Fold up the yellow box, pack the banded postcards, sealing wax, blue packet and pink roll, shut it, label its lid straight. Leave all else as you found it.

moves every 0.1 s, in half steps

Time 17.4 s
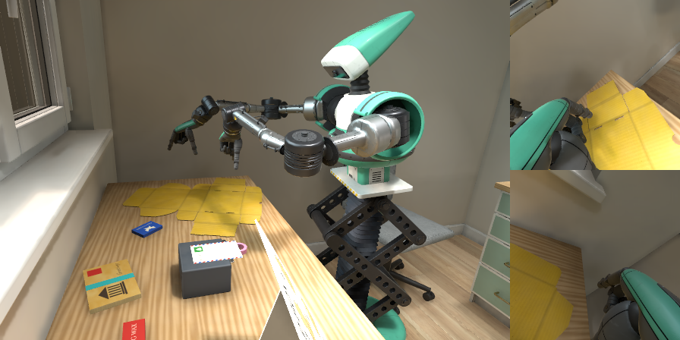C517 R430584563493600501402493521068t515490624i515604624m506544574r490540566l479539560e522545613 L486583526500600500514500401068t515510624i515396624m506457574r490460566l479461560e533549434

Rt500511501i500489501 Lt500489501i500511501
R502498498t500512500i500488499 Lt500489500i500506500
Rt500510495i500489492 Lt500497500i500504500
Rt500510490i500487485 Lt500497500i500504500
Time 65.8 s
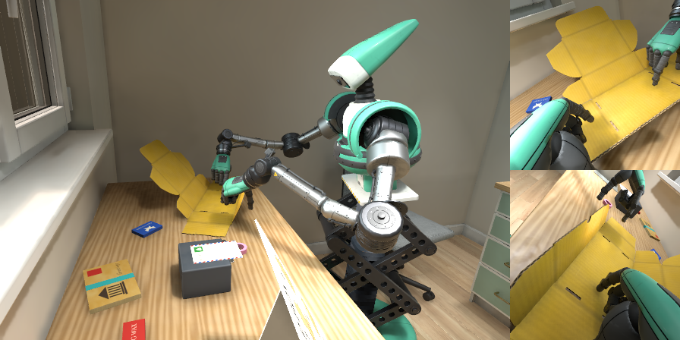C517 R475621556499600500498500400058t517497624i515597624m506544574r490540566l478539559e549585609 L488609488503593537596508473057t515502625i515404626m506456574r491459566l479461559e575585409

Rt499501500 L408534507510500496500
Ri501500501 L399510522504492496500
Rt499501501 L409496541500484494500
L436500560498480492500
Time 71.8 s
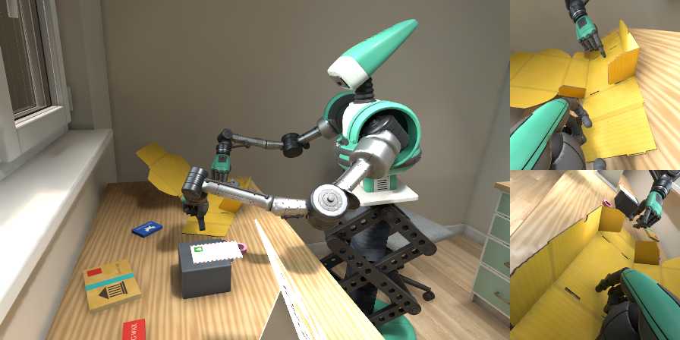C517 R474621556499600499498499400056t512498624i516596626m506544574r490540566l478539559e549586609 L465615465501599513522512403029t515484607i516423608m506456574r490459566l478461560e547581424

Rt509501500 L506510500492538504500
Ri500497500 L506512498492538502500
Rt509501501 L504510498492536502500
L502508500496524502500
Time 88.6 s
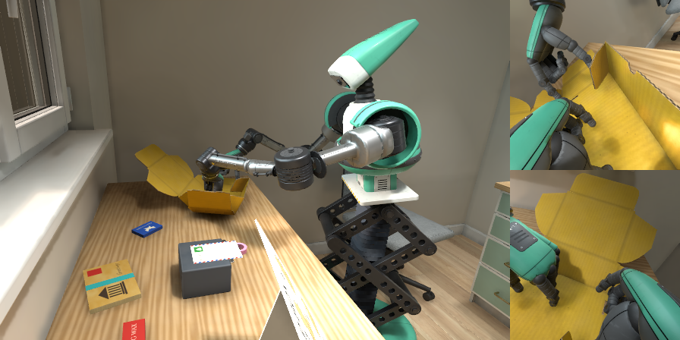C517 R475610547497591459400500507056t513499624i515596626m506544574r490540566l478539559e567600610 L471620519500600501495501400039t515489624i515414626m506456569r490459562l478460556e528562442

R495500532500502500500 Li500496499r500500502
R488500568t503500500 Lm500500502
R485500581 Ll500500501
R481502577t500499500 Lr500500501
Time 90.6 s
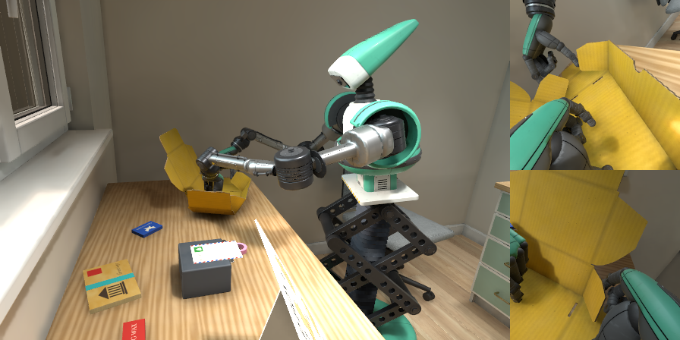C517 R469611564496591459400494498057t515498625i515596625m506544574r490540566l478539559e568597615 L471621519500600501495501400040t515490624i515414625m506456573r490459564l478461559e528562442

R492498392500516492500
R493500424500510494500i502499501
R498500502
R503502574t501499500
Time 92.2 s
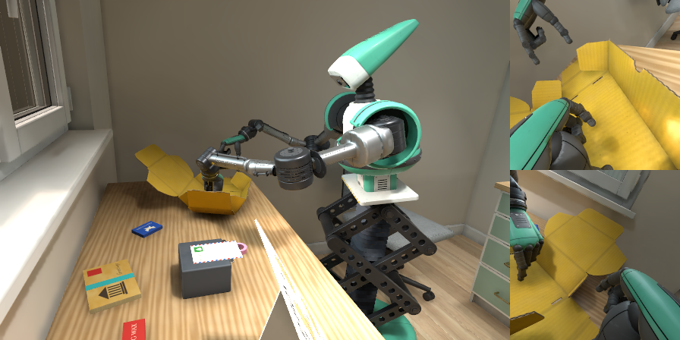C517 R475599575483593468410473467057t515498625i515596626m506544574r490540566l478539559e577591628 L471621519500600501495501400040t515490624i515414625m506456573r490459564l478461559e528562442

R493488478494464510500
R489494474488464502500
R483502471482466495500
R481508469480468489500
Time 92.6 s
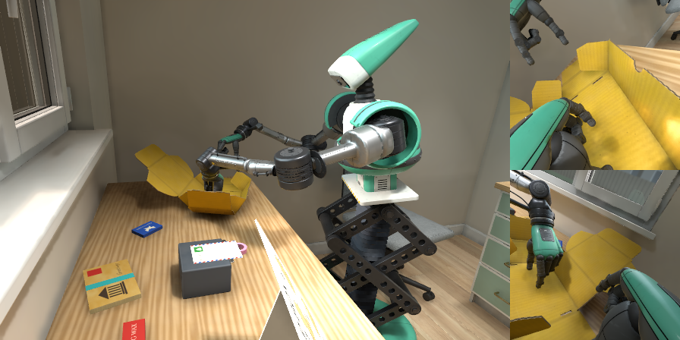C517 R474596571487591460420467450057t515498625i515596626m506544574r490540566l478539559e572591625 L471621519500600501495501400040t515490624i515414625m506456573r490459564l478461559e528562442

R481512467478470487500
R481512467477472485500
R479514467477472485500
R479512467477470485500
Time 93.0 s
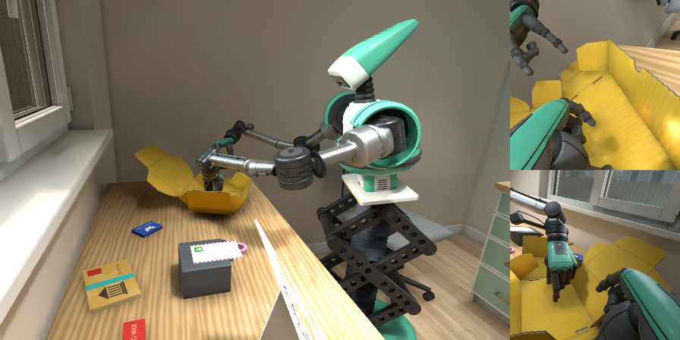C517 R471598563508583444430465438057t515498625i515596626m506544574r490540566l478539559e561591617 L471621519500600501495501400040t515490624i515414625m506456573r490459564l478461559e528562442

R479514465478470487500
R479512465478470487500
R481514465479472485500
R483512471482476487500
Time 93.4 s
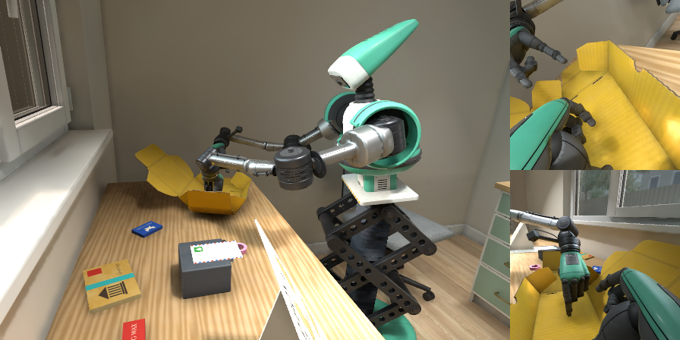C517 R468600556529571436441460430057t515498625i515596626m506544574r490540566l478539559e549587607 L471621519500600501495501400040t515490624i516414625m506456573r490459564l478461559e528562442

R489510482490486492500
R494506494
hold
hold
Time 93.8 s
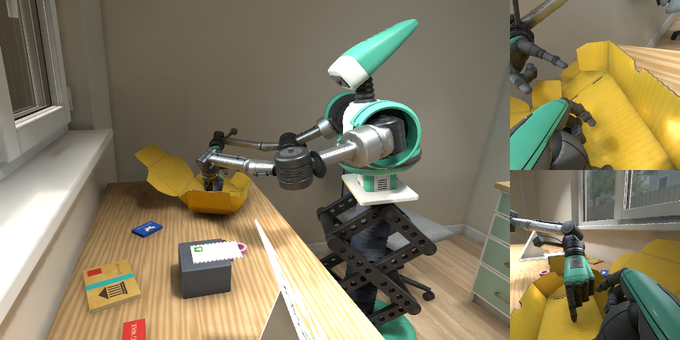C517 R468600553535567435444459428057t515498625i515596626m506544574r490540566l478539559e544585603 L471621519500600501495501400040t515490624i515414625m506456573r490459564l478461559e528562442

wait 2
R494504500
R492504502
R492504500
hold
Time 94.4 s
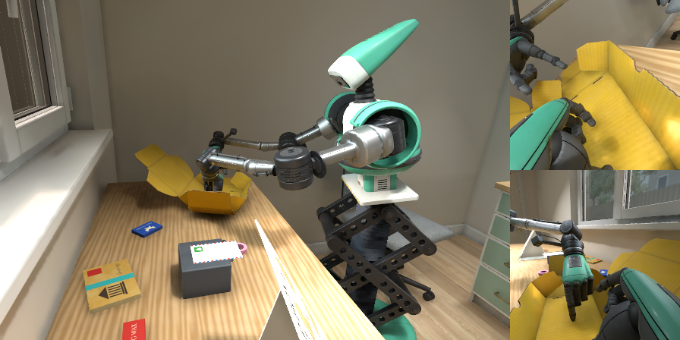C517 R467601554535567435444459428057t515498625i515596626m506544574r490540566l478539559e544584602 L471621519500600501495501400040t515490624i516414625m506456573r490459564l478461559e528562442

hold
hold
Rt503501500i500502499m500500501
Rt529519500i502513495m500501515r500500502l501500501
Rt553546489i506528488m498524544r498507531l500499514
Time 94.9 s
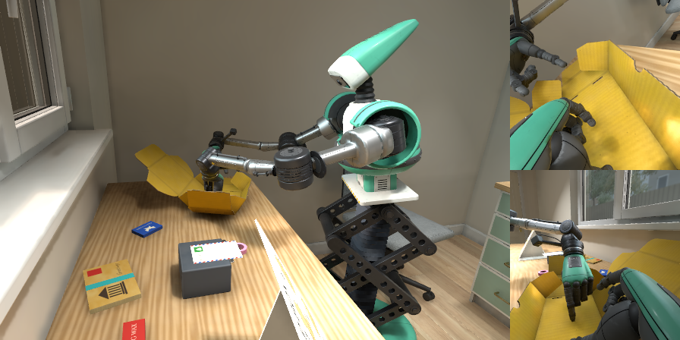C517 R467601553535567435444459428055t524502625i515600624m506543578r490540567l478539560e544584602 L471621519500600501495501400040t515490624i516414625m506456573r490459564l478461559e528562442

Rt552570470i508536480m497575545r494546554l493518539
Rt520579455i509529480m499605509r490591535l482560538
Rt489562461i506517486m501582482r491592500l478580510
Ri504508492m501537478r500557478l487557490
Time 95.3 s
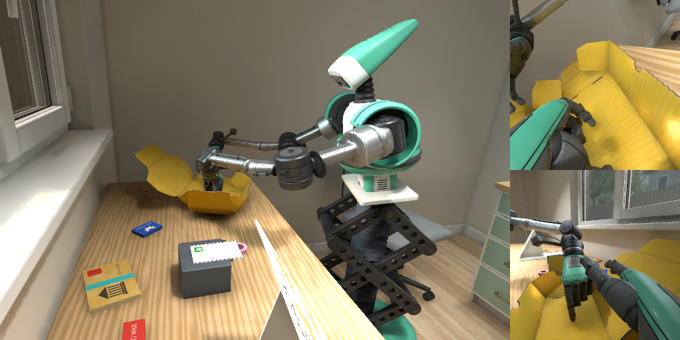C517 R467601553535567435444459428034t567596579i526640601m504649607r480632609l459608598e544584602 L471621519500600501495501400040t515490624i516414625m506456573r490459564l478461559e528562442

Rt486513493i501505495m500509491r502520485
Rt492504499r502507493l502508493
Rt496502500m500501499r501503497l501506494e500496510
Rt498501499r500502498e501488524
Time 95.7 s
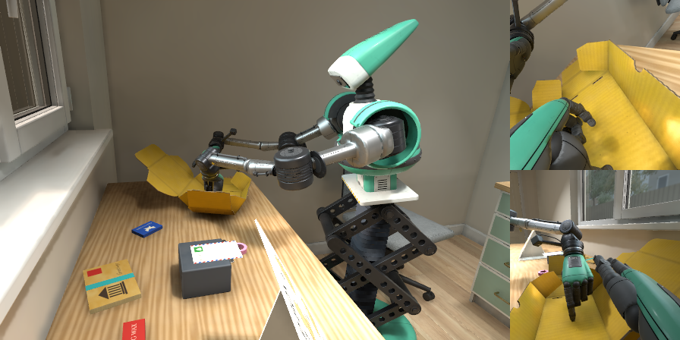C517 R467601553535567435444459428030t556603576i526644597m504654602r482644598l460622587e544584603 L471621519500600501495501400040t515490624i516414625m506456573r490459564l478461559e528562442

Rl500502498e501478532
Re501474532
Re499472530
Re499472528
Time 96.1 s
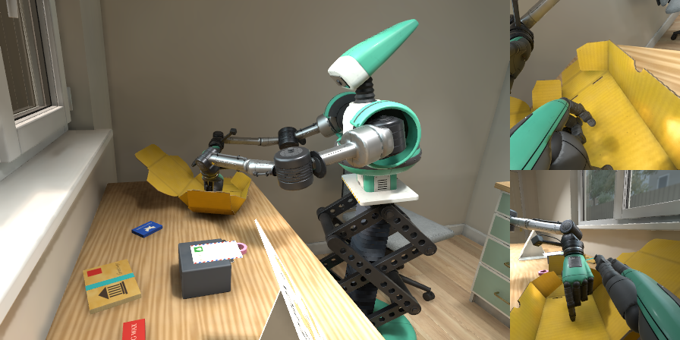C517 R467601553535567435444459428030t555604575i526644597m504654602r482645597l460623585e544579609 L471621519500600501495501400040t515490624i516414625m506456573r490459564l478461559e528562442

Re497470526
R496502500e497468524
Re495468520
Re495466518
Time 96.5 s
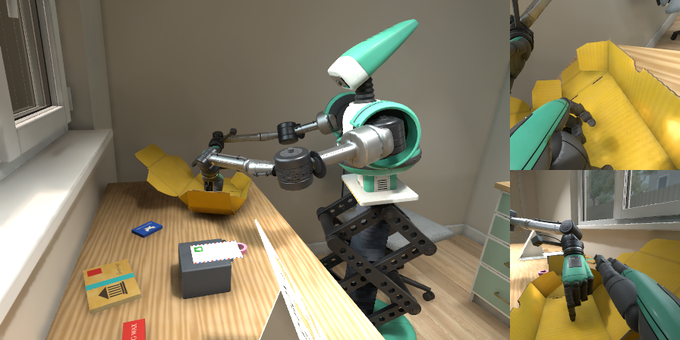C517 R467601553535567435444459428030t556604575i526644597m504654602r482645597l460623585e543573614 L471621519500600501495501400040t515490624i516414625m506456573r490459564l478461559e528562442

Re495466514
R496502500e494466512
Re494468508
hold
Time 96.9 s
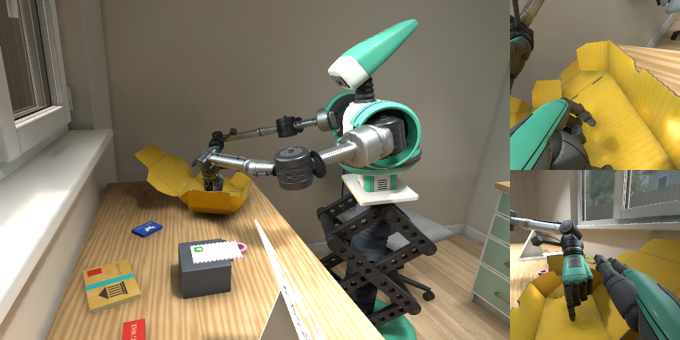C517 R467601553535567435444459428030t556604575i526644597m504654602r482645597l460623585e542566616 L471621519500600501495501400040t515490624i516414625m506456573r490459564l478461559e528562442

hold
hold
R490534504500500504500
R486566508500498508500e493534464
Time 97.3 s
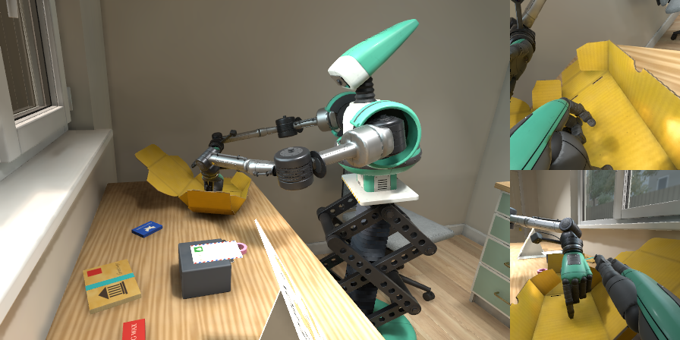C517 R466605554533568435445458428030t556603575i526644597m504654602r482645597l460623585e541566616 L471621519500600501495501400040t515490624i515414625m506456573r490459564l478461559e528562442

R492570506500498506500e497544466
R502552500e505536482
R508538500e512528494
R510534500502500502500
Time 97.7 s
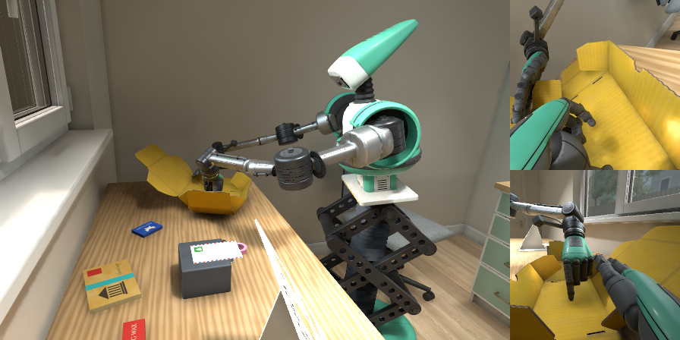C517 R467615555532569435447456428030t556603575i526644597m504654602r482645597l460623585e541573611 L471621519500600501495501400040t515490624i516414625m506456573r490459564l478461559e528562442

R512528496502500512500
R516526493503500524500l500497503
R520526493503500530500l500497503
R520528495503500530500l500498502
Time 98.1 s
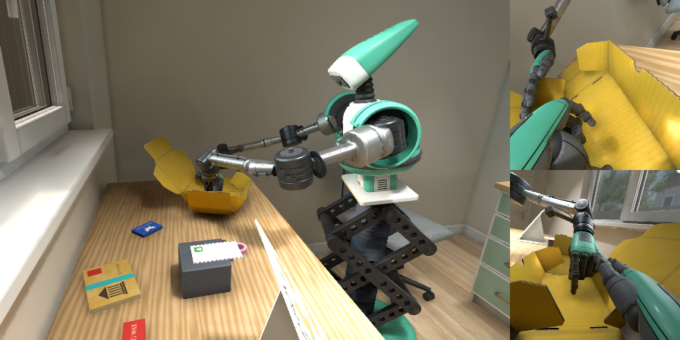C517 R469617554518575436455448427030t556603575i526644597m504654602r482645597l460623585e547577616 L471621519500600501495501400040t515490624i515414625m506456573r490459564l478461559e528562442

R516528495503500528500l500499500
R516528495503498526500
R518522493500498512500l500499501
R522514491500498496500
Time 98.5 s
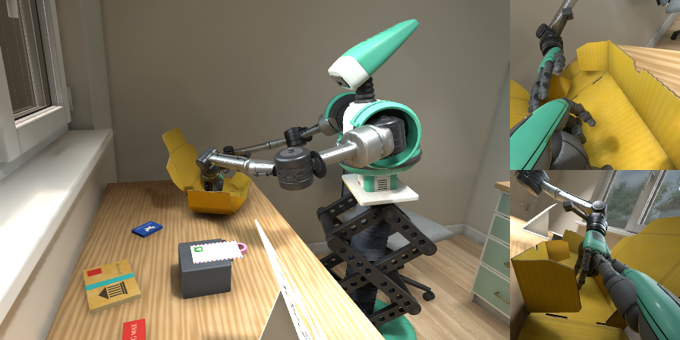C517 R472620554506577437464443426030t556603575i526644597m504654602r482645597l460623584e553580621 L471621519500600501495501400040t515490624i515414625m506456573r490459564l478461559e528562442

R524510489499500484500l500498503
R528508489499500480500l500497504
R528510489499498480500e506494512
R524514489499498480500l499498503
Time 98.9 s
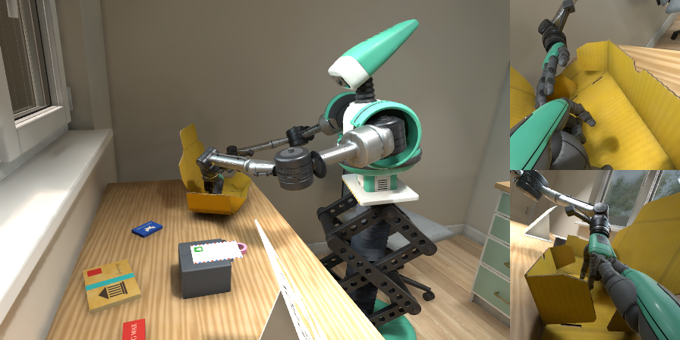C517 R477619552511577437460445427030t556603575i526644597m504654602r482645597l461624584e556579624 L471621519499600501495500400040t515490624i515413625m506456573r490459564l478461559e528562442

R520514489499500480500l498498503
R518516493499500480500 L500528494498500498500
R512518496l498496505
Rl497495506
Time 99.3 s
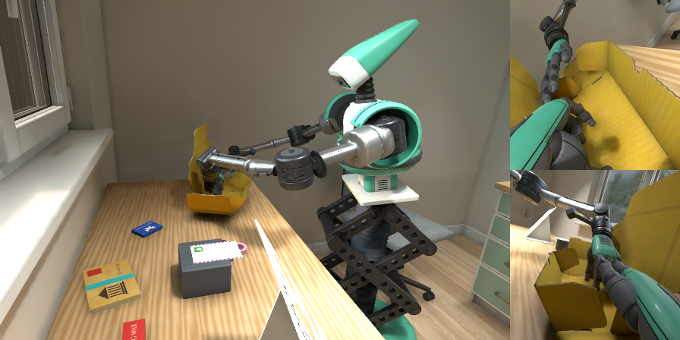C517 R481618551515576436457447427030t556603575i526644597m504654602r482645597l461625582e557578626 L471621519499600500495500400041t515491624i515413625m506456573r490459564l478461559e528562442

hold
R500520498500498488500l497494506
hold
Rl497495505
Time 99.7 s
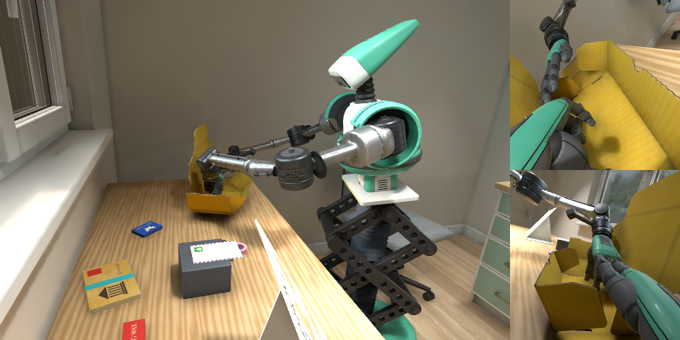C517 R481618551516575436457447427030t556603575i526644597m504654602r482645597l461623585e557578626 L471621519499600501495501400045t515494624i515413625m506456573r490459564l478461559e528562442

L500520494i500496501r500501501
R500522498 L500484496t500503501i500495501
R500524498l496496504 L500444496498498498500t500506501i500494501m500500501
L500418502500488500500t500506500i500495500r500500501
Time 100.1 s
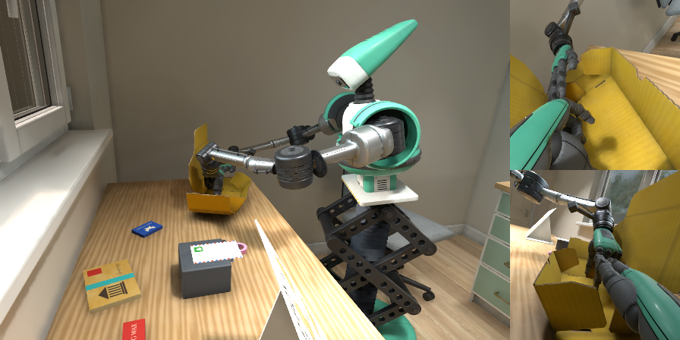C517 R481618551515575436457447427030t556603575i526644597m504654602r482645597l461623585e557578626 L471616519500600500495500400051t515498625i515407626m506456573r490460565l478461559e528560440

L506428502500476500500m500500501e507460466
L512456504500466500500
Rl495495504 L512476504500462500500
L512488506500462500500
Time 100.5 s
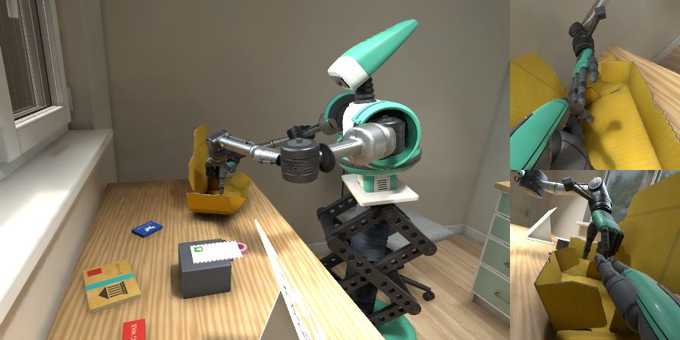C517 R481619551515576436458447427030t556603575i526644597m504654602r482645597l461622585e557578626 L474605519499600500520500402057t515502624i515405626m506456574r490460566l478461559e530554433

Rl495495505 L512492506502462500500
Rl495497504 L512494506502460502500
L514496503502460502500
Rl496495505 L514496503500462500500e507482486
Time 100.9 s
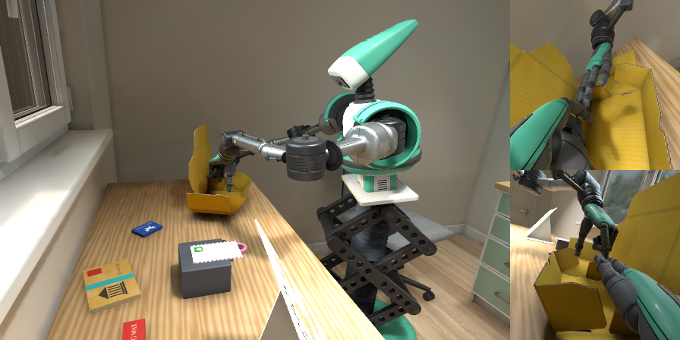C517 R481618551515576436458447427030t556603575i526644597m504654602r482645597l459625583e557578626 L477603520498600501546502411057t515502624i515405626m506456574r490460566l478461559e533551428

R502526500l497493506 L512498504500462500500e506480490
L512498506502462500500e504484494
L512498506502460500500
Rl496495505 L512498506502460500500
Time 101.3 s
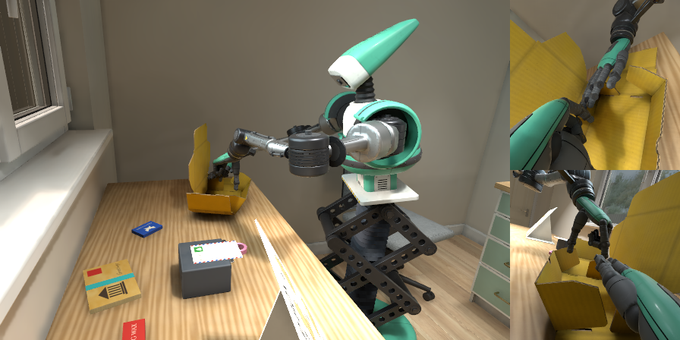C517 R481619551515576436458447427030t556603575i526644597m504654602r482645597l460622586e557578626 L480602521497600501568503427057t515502624i515405626m506456574r490460566l478461559e534548426

L512496506500460500500
L512498506500462500500
L512498506500462502500
L512498506502462502500
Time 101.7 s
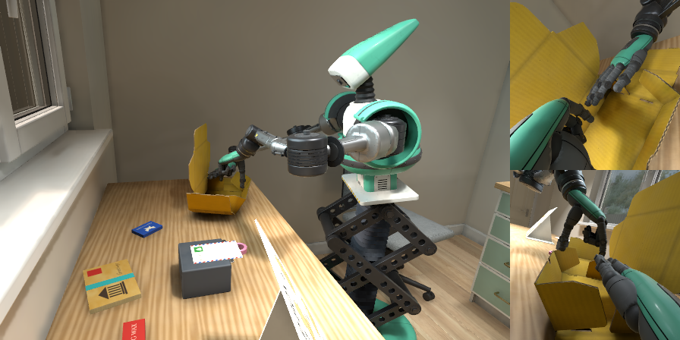C517 R481619551515576436458447427030t556603575i526644597m504654602r482645597l460622586e557578626 L484601522495600501585505447057t515502624i515405626m506456574r490460566l478461559e533548427

L512496506502460500500e489498516
L512496506502460500500e487496520
L512496506500462500500e485498525
L512496506500462500500e485500529
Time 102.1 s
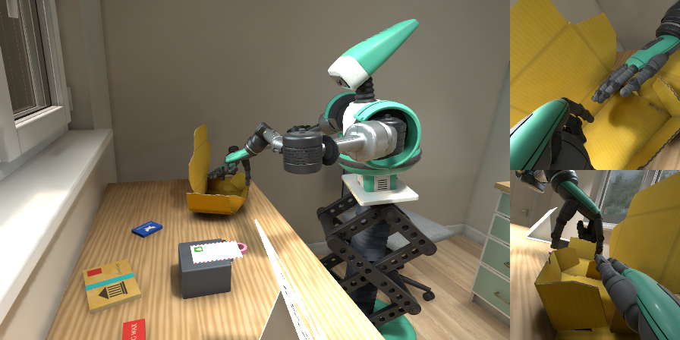C517 R481619551515576436458447427030t556603575i526644597m504654602r482645597l460622586e557578626 L487599523494600501596506472057t515502624i515405626m506456574r490460566l478461559e531548431

L512498506500462500500e483502533
Rl496496505 L512500506500462502500e483502535
L512504508500462502500
Rl496496504 L512512510500462500500
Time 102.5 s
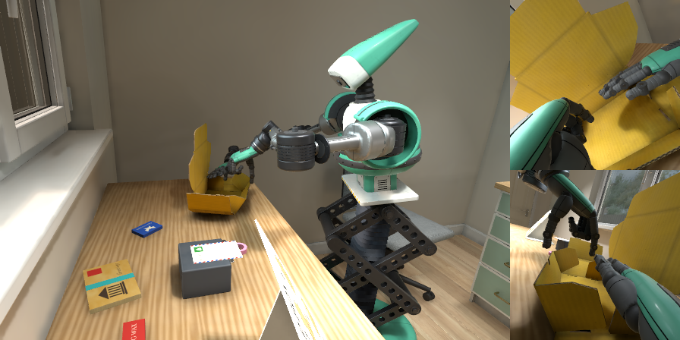C517 R480618551514576436458446427030t556603575i526644597m504654602r482645597l460624584e557578626 L490599524493600500600507496057t515502624i515405626m506456574r490460566l478461559e528549437

Rl496496504 L510526514500464500500
Rl497495505 L505554518500476500500
Rl497495505 L497572518e493530530
Rl496496504 L484556513
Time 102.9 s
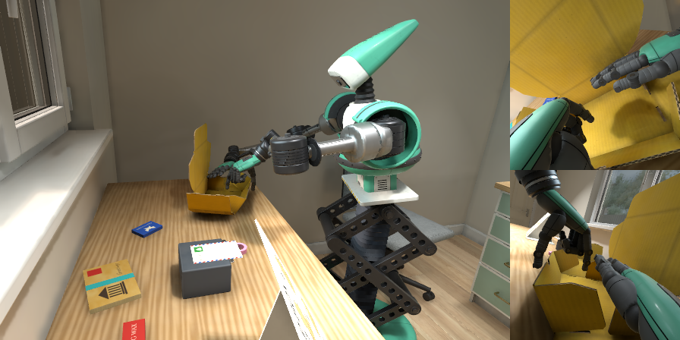C517 R480618551514576436458446427030t556603575i526644597m504654602r482645597l460624585e557578626 L491610527493600499599507514057t515502624i515405626m506456574r490460566l478461559e525554445

Rl496495505 L470520505
Rl496496504 L464498503
Rl496495505 L464494503
Rl496496504 L462496503
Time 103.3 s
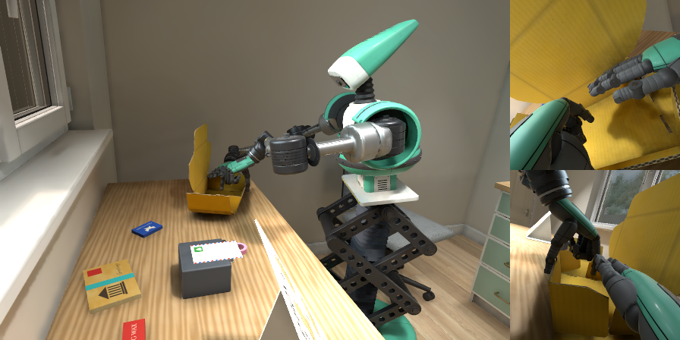C517 R480618551514576436458446427030t556603575i526644597m504654602r482645597l460624585e557578626 L485610528493600499599507513058t515503624i515405626m506456574r490460566l478461559e525554447

Rl496495504 L462496503
Rl496495504 L462498503t501498501
R504528500500500486500 L464498503t501497501
R500536500500500496500l496495504 L474498501t501495501
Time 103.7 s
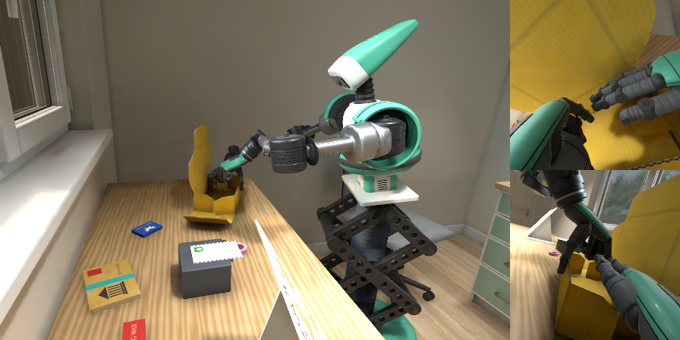C517 R480618551514576437459446426030t556603575i526644597m504654602r482645597l460623585e557578626 L479609528493600499599507513061t514506624i515405626m506456574r490460566l478461559e524554448

R498542500500500506500l496494504 Lt502494501
R498542500500500506500l496495503 Lt503493501
R500540500500500502500l496495504 Lt504493501
R500538500500500498500l496496502 Lt504493501
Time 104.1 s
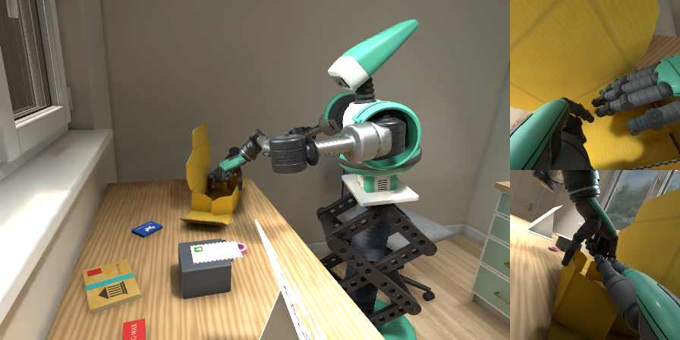C517 R479620551503578437467441426030t556603575i526644597m504654602r482645597l459623585e558580625 L478609528493600499599507513059t513505624i515405626m506456574r490460566l478461559e524554448

R500536500500500496500l497496502
Rl497498500 Lt505492502
Rl498498501
R504530500l498499499 Lt506492502
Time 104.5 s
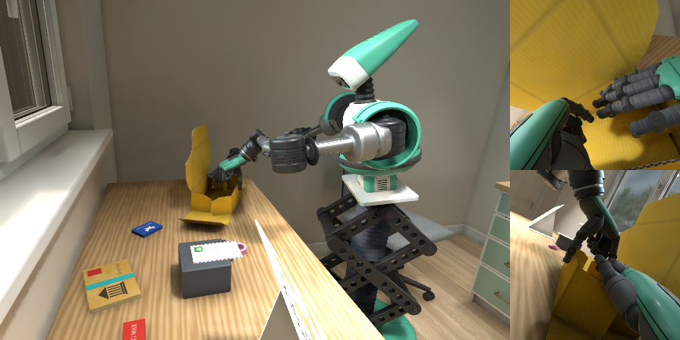C517 R478621551500578437469441426030t556603575i526644597m504654602r482645597l458624583e559581625 L478608528493600499599507513058t513504624i515405626m506456574r490460566l478461559e524554448

Rl499498500
Rl499499499
Rl499499500 Lt507492501
R502530500500500490500l499499499
R502532500500500492500l498499499
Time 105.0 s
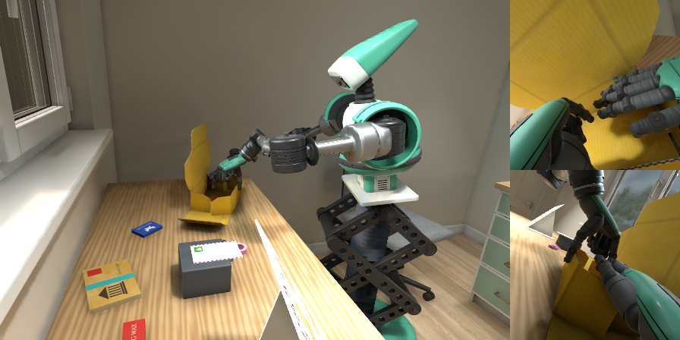C517 R478622551500578437469441426030t556603575i526644597m504654602r482645597l459627579e559581625 L478608528493600499599507513057t514502624i515405626m506456574r490460566l478461559e524554448

Rl498498500 Lt507493501
Rt499501500l498498501
Rl498497502
Rt500501500l498497502
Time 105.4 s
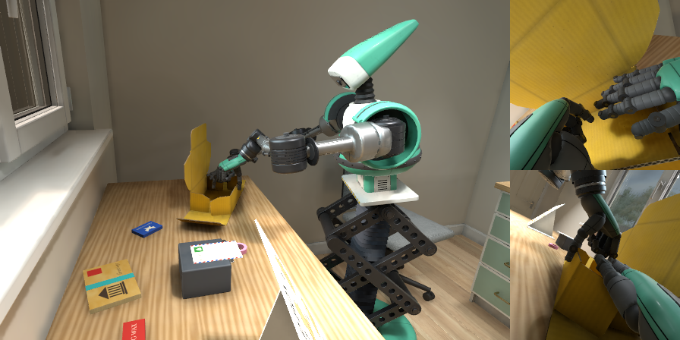C517 R478622551499578437469440426030t556604574i526644597m504654602r482645597l459628578e559582625 L478608528493600499599507513056t515502625i515405626m506456574r490460566l478461559e524554448

Rl499497502
Rt498501500l499497502
Rt499500500l499497502
R504532500500500490500t494502500l499497503
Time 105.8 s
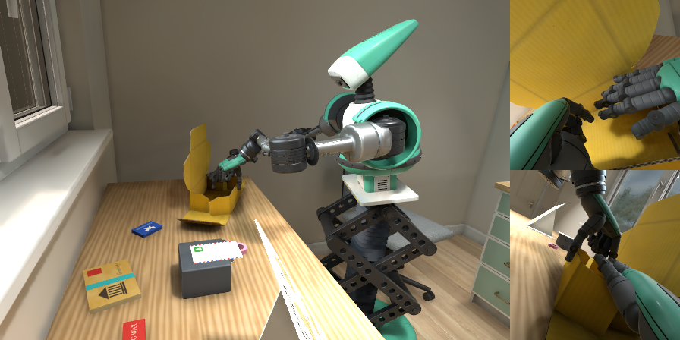C517 R478622551499578437469440426030t556604574i526644597m504654602r482645597l459628578e559582625 L478608528493600499599507513056t516501625i515405626m506456574r490460566l478461559e524554448

R504534498500500492500t496501500l499497503
R504534498t503499500l499496503 Lt504495501
Rt498501501 Lt504495500
Rt501499501l499497502
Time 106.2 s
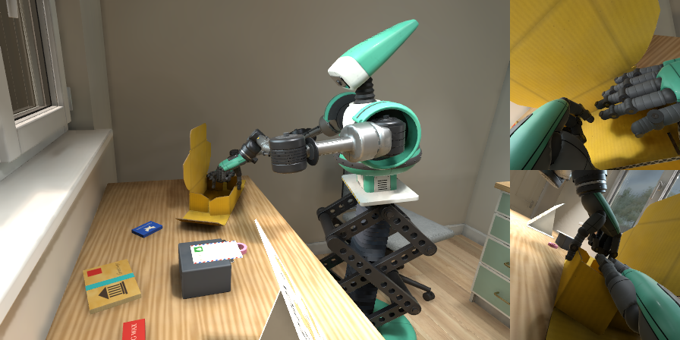C517 R477623551499578437470440426029t554605573i526644597m504654602r482645597l459627579e559582625 L478608528493600499599507513055t516501625i515405626m506456574r490460566l478461559e524554448

Rt502498502l499496504 Lt503496500
Rt504497502l499496505
Rt505497502 Lt503496501
Rl499497505
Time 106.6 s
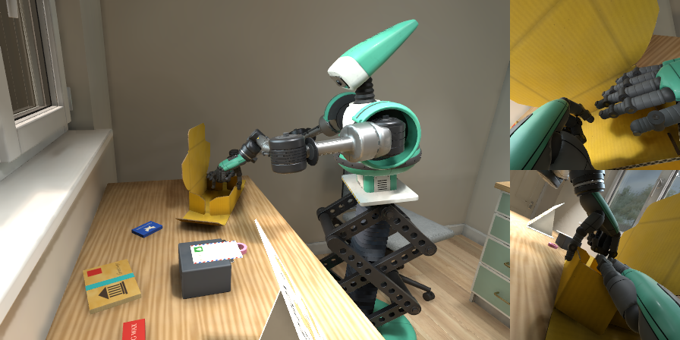C517 R477623551500578437468441426029t554605574i526644597m504654602r482645597l459624581e558582624 L478609528493600499599507513056t516501624i515405626m506456574r490460566l478461559e524554448

Rl499497505 Lt502496501
R506530498500500494500l499496506
R506530500500500490500
R506530500500500486500l499495506 Lt502497501
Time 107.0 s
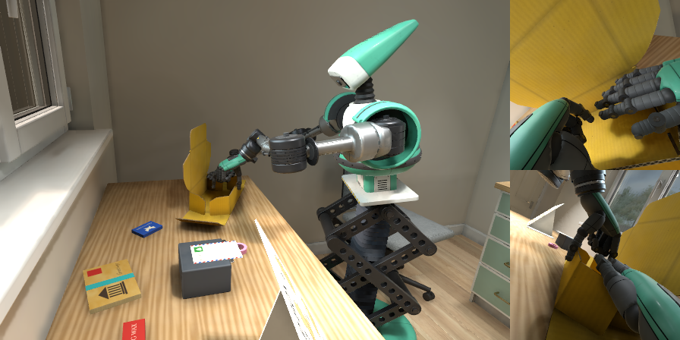C517 R478623551500578437469440426030t556604574i526644597m504654602r482645597l460625582e559582625 L478608528493600499599507513056t516501625i515405626m506456574r490460566l478461559e524554448

R506530498
Rl499495507
Rl498495507 Lt501497500
Rl498493508 Lt501498500
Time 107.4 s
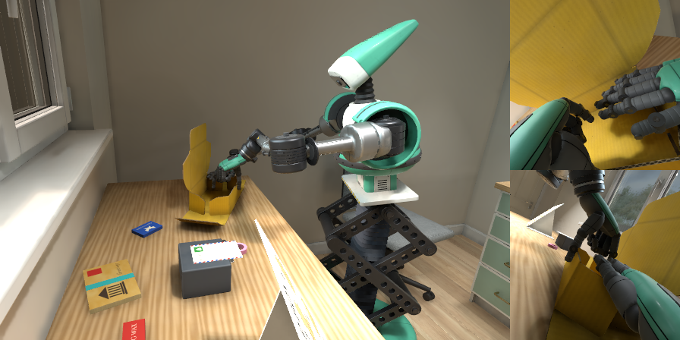C517 R478622551500578437468440426030t557603575i526644597m504654602r482645597l460626581e559582625 L478608528493600499599507513056t516501625i515405626m506456574r490460566l478461559e524554448

Rl498493508 L502504498500504500500
Rl498493508 L516504489500510498500e505492478
Rt500499500 L519504485500510498500
Rt500500501 L510502490500506500500t499502500
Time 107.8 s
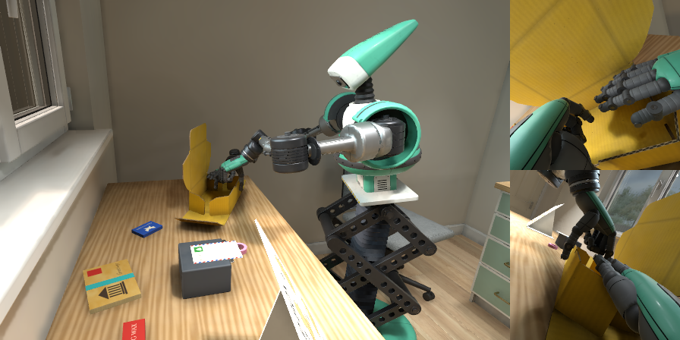C517 R478622551500578437469440426031t557603575i526644597m504654602r482645597l460625583e559582625 L480609527493600500599507509054t517500625i515405626m506456574r490460566l478461559e525553445

Rt500501500l498493508 L500504498
hold
hold
Rt496502500l499492509
